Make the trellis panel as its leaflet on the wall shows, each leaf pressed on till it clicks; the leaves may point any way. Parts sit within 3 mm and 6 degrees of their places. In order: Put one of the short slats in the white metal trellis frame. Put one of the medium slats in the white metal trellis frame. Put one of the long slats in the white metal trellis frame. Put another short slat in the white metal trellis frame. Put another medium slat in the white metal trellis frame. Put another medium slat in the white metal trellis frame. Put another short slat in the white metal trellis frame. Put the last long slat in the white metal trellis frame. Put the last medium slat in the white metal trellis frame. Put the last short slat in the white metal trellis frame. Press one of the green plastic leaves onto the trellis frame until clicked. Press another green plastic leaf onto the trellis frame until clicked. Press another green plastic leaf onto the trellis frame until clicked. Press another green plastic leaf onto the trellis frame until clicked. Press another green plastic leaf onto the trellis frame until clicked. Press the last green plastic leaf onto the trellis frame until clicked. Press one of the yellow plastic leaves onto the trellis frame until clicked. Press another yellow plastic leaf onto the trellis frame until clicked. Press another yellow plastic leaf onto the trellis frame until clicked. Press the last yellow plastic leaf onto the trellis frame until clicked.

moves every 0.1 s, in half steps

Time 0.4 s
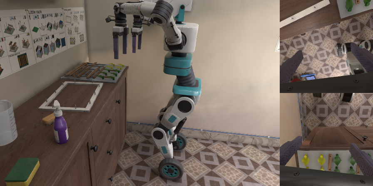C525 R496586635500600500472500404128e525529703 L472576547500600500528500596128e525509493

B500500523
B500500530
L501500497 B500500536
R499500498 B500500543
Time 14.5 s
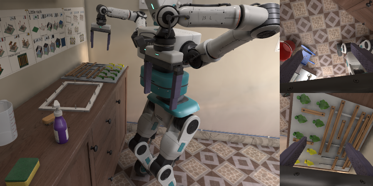C525 R429579610489599511401488501103e501526639 L518576400500600500444500583128e593509407

R461552588496506495460
R460552586496506495460
R460552586497506497472
R460554586497506497500
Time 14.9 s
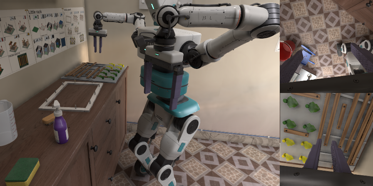C525 R421591629493600507400493506025e498529640 L518576400500600500444500583128e593509407

R461552588496506495500
R459552587496506495500
R459552587497506497500
R460552585497504497500
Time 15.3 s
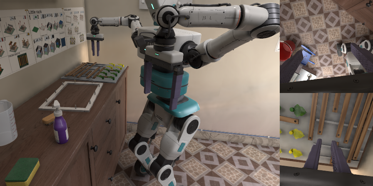C525 R411604651498600502401498511025e487534640 L518576400500600500444500583128e593509407

R461550582498504496500
R463546577499504498500
R472536559500502500500
R481524540
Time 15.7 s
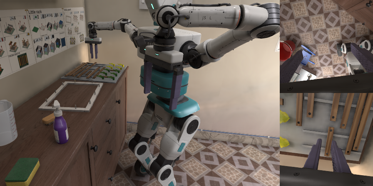C525 R404614667500600499401500514025e473541638 L518576400500600500444500583128e593509407

R489512518
hold
hold
R500498500500502500500
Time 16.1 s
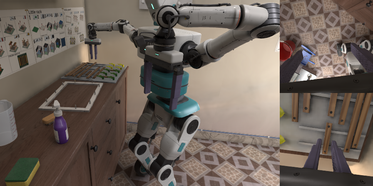C525 R403615669500600500401500513025e471542637 L518576400500600500444500583128e593509407

hold
R500500500
R500502500
R499512503
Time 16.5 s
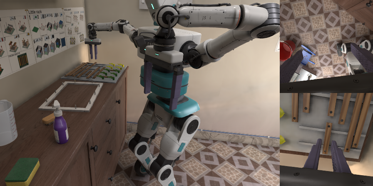C525 R403615669500600500401500514025e471542637 L518576400500600500444500583128e593509407

R498524505
R497534503
R496538502
R499536503
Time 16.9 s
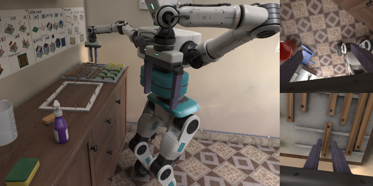C525 R403623670500600500401500514025e469544637 L518576400500600500444500583128e593509407

R501530502
R500522500
R499516498
R500510500
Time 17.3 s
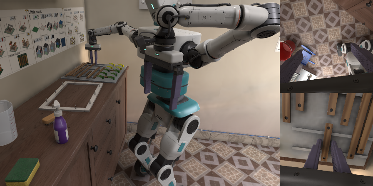C525 R403627670500600500401500514025e468545636 L518576400500600500444500583128e593509407

hold
hold
R499498498500500500475
hold
R500500500
